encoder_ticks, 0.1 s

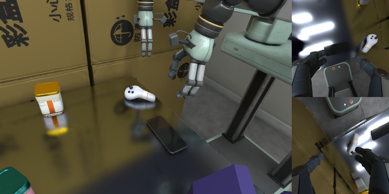R joints 28 95 98 8 -98 -94, 511 -375 180, 2 15 -99, 38 91 15, 79, tips 0 -52 146, 12 45 147, -12 45 147. L joints -23 97 109 4 -84 98, 578 -76 207, 19 -15 -97, -27 -96 10, 74, tips 0 48 146, 12 -43 147, -12 -43 147. Torso joints 616. Camera 885 238 466, -44 -67 -59, -86 50 8
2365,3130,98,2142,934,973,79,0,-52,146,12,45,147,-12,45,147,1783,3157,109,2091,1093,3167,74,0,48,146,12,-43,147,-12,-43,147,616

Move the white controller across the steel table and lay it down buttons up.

2342,3115,126,2200,940,1134,72,0,-44,145,12,42,147,-12,42,147,1717,3102,78,2097,1237,3142,68,0,47,146,12,-38,147,-12,-38,147,616
